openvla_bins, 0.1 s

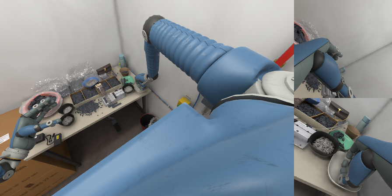R -68 -102 1141, -5 59 81, -58 -67 46, 0, tips 30 61 176, 33 88 179, 11 70 119, -19 65 106. L -538 72 623, 75 -58 33, 66 59 -46, 154, tips 26 17 196, 37 -167 199, 7 -168 200, -22 -169 194. Camera 816, 0 -64 -77

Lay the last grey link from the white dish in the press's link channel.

128 128 128 128 128 128 1 128 128 128 128 128 128 128 128 127 128 128 127 128 128 128 128 128 128 255 128 128 128 128 128 128 128 128 128 128 128 128
